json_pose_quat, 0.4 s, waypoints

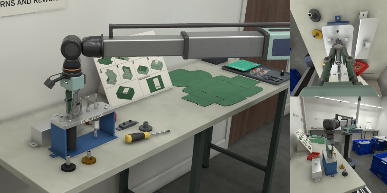R 773 -630 931, 0 0 -100, 0 -100 0, 19. Camera 1678 520 1581, -69 -62 -38, -68 73 5
{"arm": {"position": [0.773, -0.630, 0.931], "rotation": [0.002, -1.000, 0.001, -0.001], "gripper": 0.019}}

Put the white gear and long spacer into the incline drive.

{"arm": {"position": [0.773, -0.630, 0.930], "rotation": [0.002, -1.000, -0.004, -0.001], "gripper": 0.031}}
